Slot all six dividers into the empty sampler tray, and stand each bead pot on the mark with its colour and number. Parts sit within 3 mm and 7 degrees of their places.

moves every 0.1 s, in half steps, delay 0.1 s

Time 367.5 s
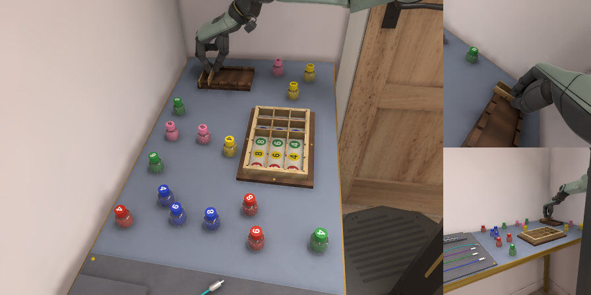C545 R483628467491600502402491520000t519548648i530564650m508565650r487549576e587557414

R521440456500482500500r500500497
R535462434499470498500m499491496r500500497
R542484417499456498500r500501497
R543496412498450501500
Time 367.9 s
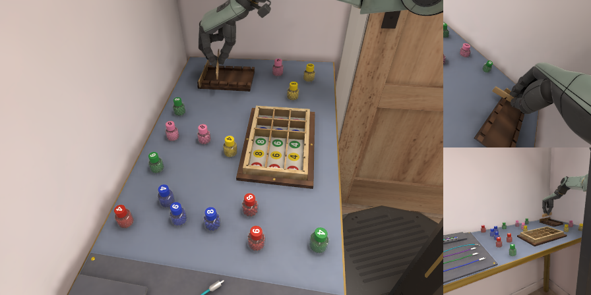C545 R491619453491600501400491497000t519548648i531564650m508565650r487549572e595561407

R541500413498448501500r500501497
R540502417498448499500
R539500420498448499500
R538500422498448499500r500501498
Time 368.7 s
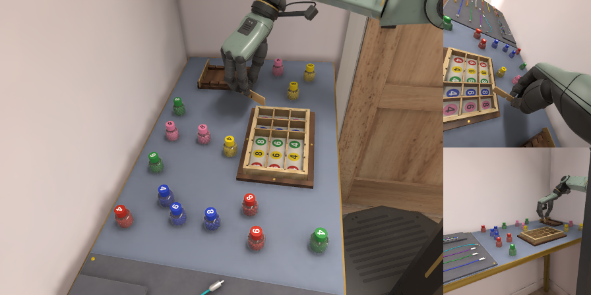C545 R508619417494600494432492427000t519547648i531564650m508565650r487551568e601564400

R540502417498448499500
R541500413498448499500
R542502410498450499500
R540512417498458501500
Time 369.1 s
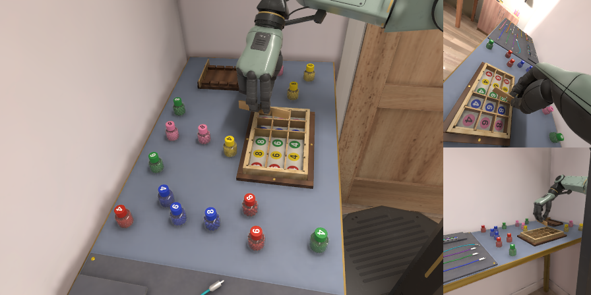C545 R519620396497600492468492405000t519547648i531564650m508565650r487551567e603565396

R534524432498468501500
R521532456498482499500
R509538481
R503524495499498498500
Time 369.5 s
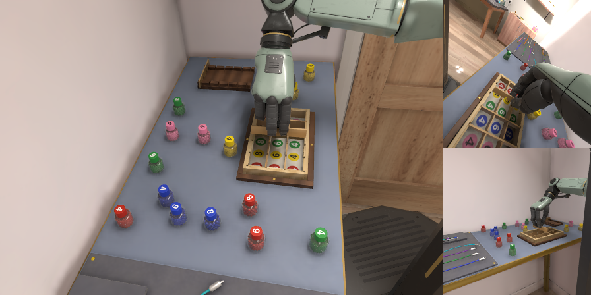C545 R523627388499600492479491403000t519547648i531564650m508565650r487551567e605565393

R500508500
hold
hold
hold
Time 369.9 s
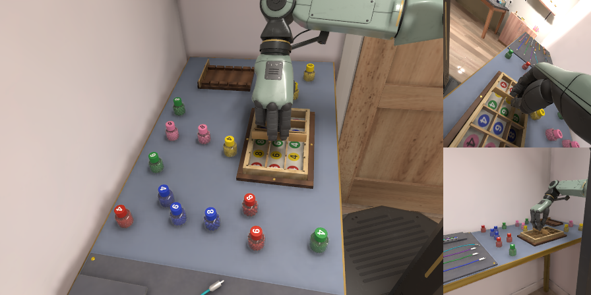C545 R523627388499600492480492402000t519547648i531564650m508565650r487551567e605565394

hold
hold
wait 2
R499500498501504504500
R499502498502506506500
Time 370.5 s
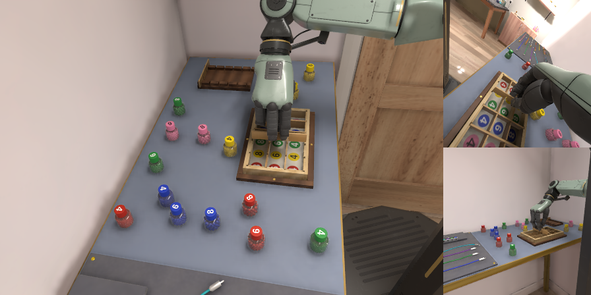C545 R522627388498600492479492403000t519547648i531564650m508565650r487551567e605565393

R502504499
R500506500
R500506500
R500506500
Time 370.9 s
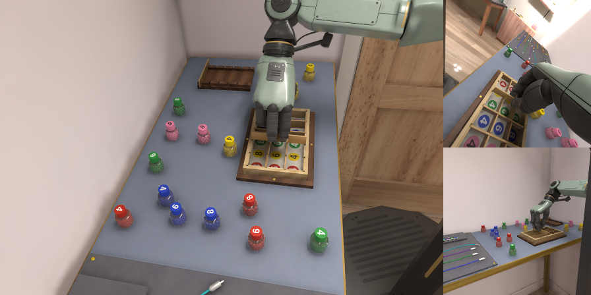C545 R522628387496600492477492403000t519547648i531564650m508565650r487551567e607566393

hold
R502502499
R500502500
R500504500499500498500
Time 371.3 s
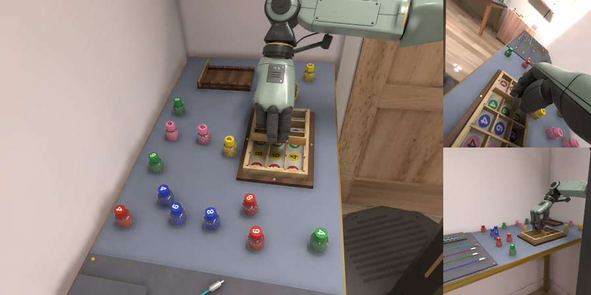C545 R523629387496600492477492403000t519548648i531564650m508565650r487551567e607566393

R498502501499500496500
R498502501499500496500
hold
hold
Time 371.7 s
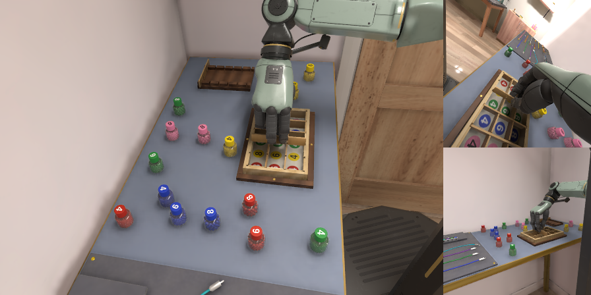C545 R522630387498600492477492403000t519547648i531564650m508565650r487551567e605565393

R500500500
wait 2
R500504500
R500508500
R500510500
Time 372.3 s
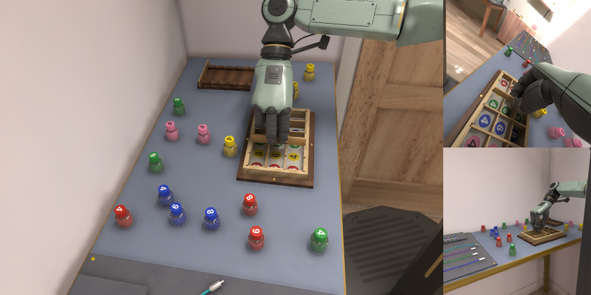C545 R522630387498600492477492403000t519547648i531564650m508565650r487551567e605565393

R500510500
hold
R500502500
hold
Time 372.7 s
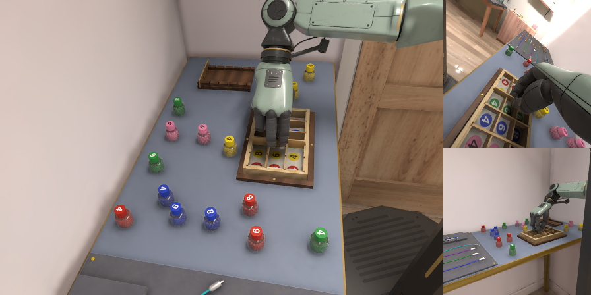C545 R522632387498600492477492403000t519547648i531564650m508565650r487551567e605565393

hold
Rt502509497i499495498m500495498
Rt501500500i500499500m500499500
Rt500499500i500501500m500501500
hold
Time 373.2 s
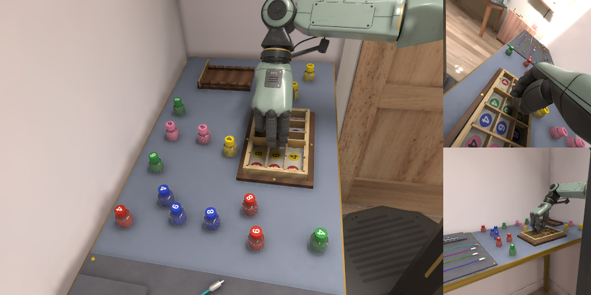C545 R522632387498600492477492403000t520546649i531565651m508565650r487551567e605565393

Rt500500499i500501500m500501500
Ri500501500m500501500
Rt500496499i500507500m500505499r500500501
Rt500494500r500498506
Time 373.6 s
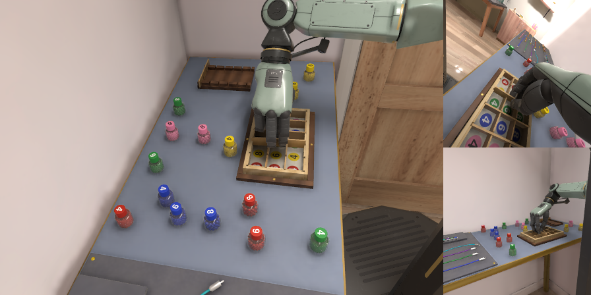C545 R522632387498600492477492403004t519544648i531567650m508568650r487551568e605565393

Rt500495501m500504500r500499506
Rt500498501i500501500r500499507
R500496500r500499506
R500486500t500501500r500499505
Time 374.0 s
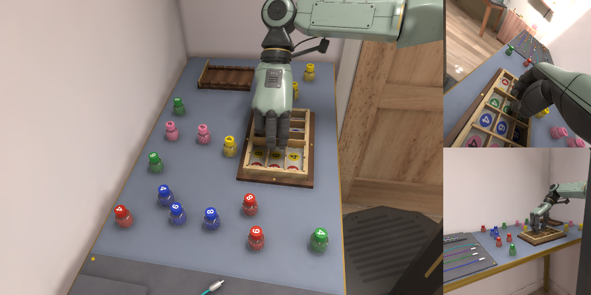C545 R522632387498600492477492403013t519540649i531572650m508572650r487549575e605565393

R501482502r500500503
R502484508500498500500r500500502
R504490513
R503498518500498500500
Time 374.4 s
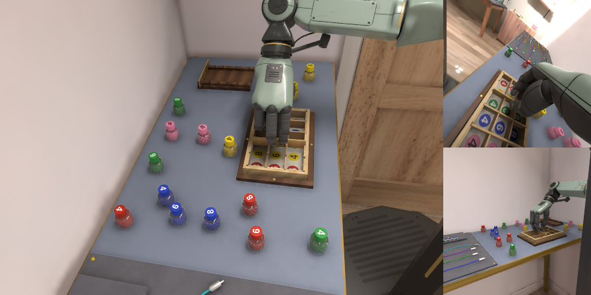C545 R523628389498600492478492403012t519540649i531571650m508572650r487548579e605565394

R503506516
R503514510500498500500
R501518504
R501522502
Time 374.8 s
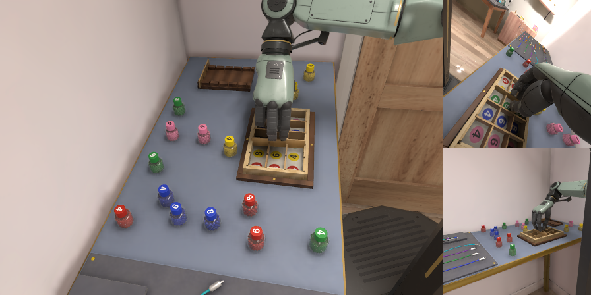C545 R523630391498600492479491403012t519540649i531572650m508571650r487548580e604565395

R500518500i499500499
hold
Rm500502501
hold
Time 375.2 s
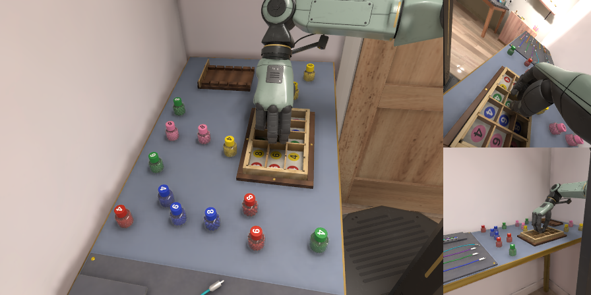C545 R523632391498600491480491403011t519541649i531572649m508570649r487548580e604565395

Rm501503502
R499496502t500501500i500501500m500502501
R499476502t501505499i500499500m500500501r500500499
R491456513500506500500t501509498i500496499m500497499r500500496
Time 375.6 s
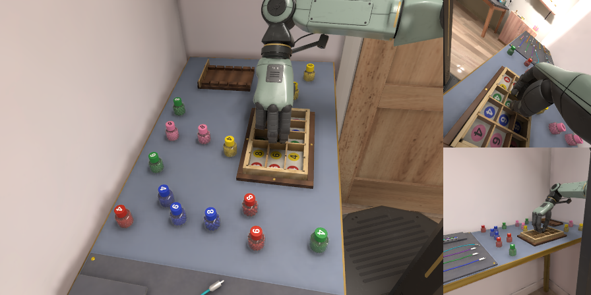C545 R523630392498600492479491403011t519542648i531573649m508571650r487548580e604565395

R479448535500516500500t501510497i499496499m500495498
R465462558500528500500t499497501i500501501m500501501r500500501
R455484574500538500500i500501501m500502501
R451498581499546498500t499493502r500500503
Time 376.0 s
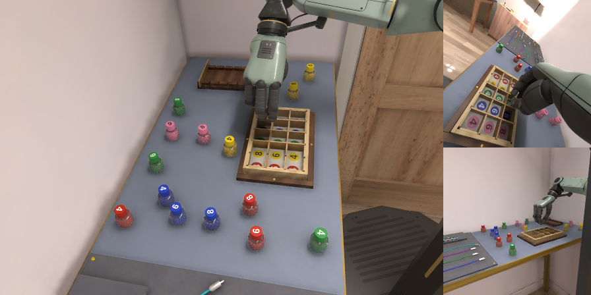C545 R515622406496600492456491411008t519543648i530571650m508570650r487548579e601564398

R449500582500548500500m500501500
R450500579502548501500
R454500576502550501500
R455500574502550501500
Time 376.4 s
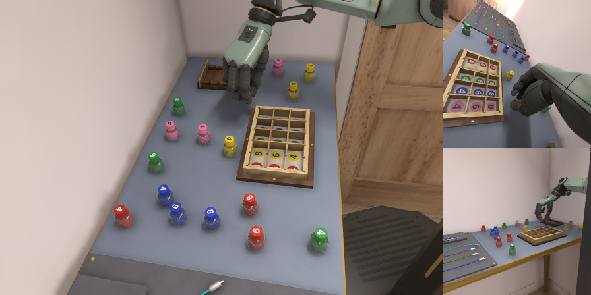C545 R505622421494600493429491430009t519542648i530571650m508570650r487548579e598563403

R455500574502550501500
R453500574502550501500
R454500572501550502500
R455500574502550501500
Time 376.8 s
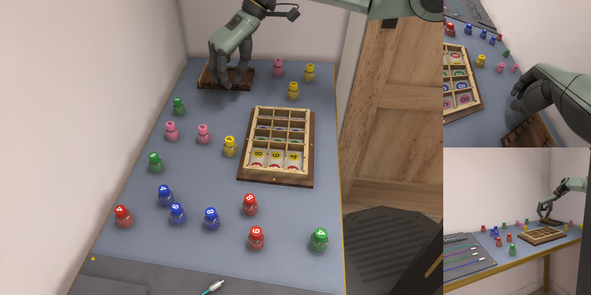C545 R495622438492600496408491462009t519542648i530571650m508570650r487548579e595561407

R452500577502550501500
R450500579502550501500
R449498582502548501500
R450500577502544501500
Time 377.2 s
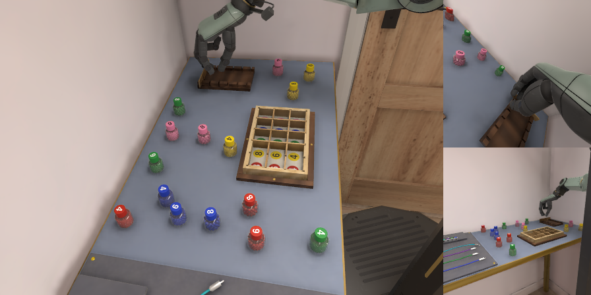C545 R484622456491600499400491498009t519542648i530571650m508570650r487548579e588558412

R454506570502538499500
R465514552502526499500
R480524531502514501500
R492524515502508501500
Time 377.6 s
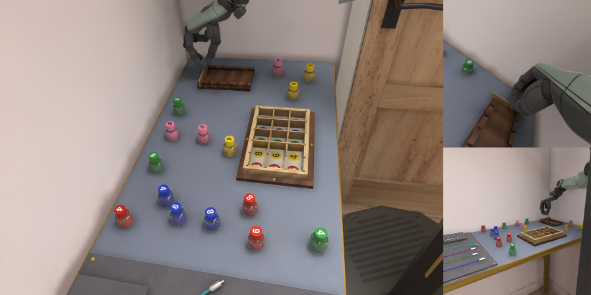C545 R476626468492600500402492520009t519542648i530571650m508571650r487548579e580553418

R497512503
hold
hold
R502502499
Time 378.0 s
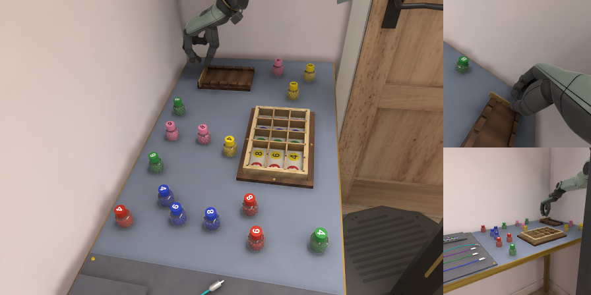C545 R476626468492600501403491521009t519542648i530571650m508571650r487548579e579552418

hold
hold
hold
R502510499
R504520499
